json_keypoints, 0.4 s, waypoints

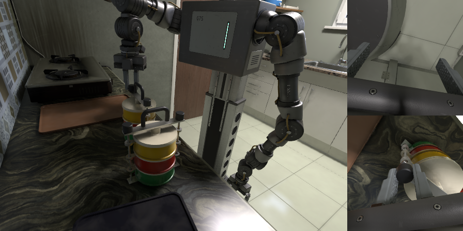R 460 -113 1044, 0 0 -100, -61 79 0, 25. L 72 274 423, 9 0 -100, 21 98 2, 110. Base. Camera 844 479 1287, -65 -60 -47, -70 71 6
{"right": {"points": [459.3, -112.9, 1163.8, 473.6, -130.8, 1043.9, 445.9, -95.3, 1043.8]}, "left": {"points": [60.6, 274.7, 542.7, 85.7, 337.9, 424.4, 58.1, 210.9, 422.1]}, "base": [0.0, 0.0, 0.000]}

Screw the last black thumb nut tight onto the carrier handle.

{"right": {"points": [459.4, -113.5, 1164.7, 468.2, -129.1, 1044.7, 451.2, -98.3, 1044.6]}, "left": {"points": [60.9, 274.8, 542.9, 85.9, 338.0, 424.6, 58.2, 211.0, 422.3]}, "base": [0.1, 0.0, 0.000]}
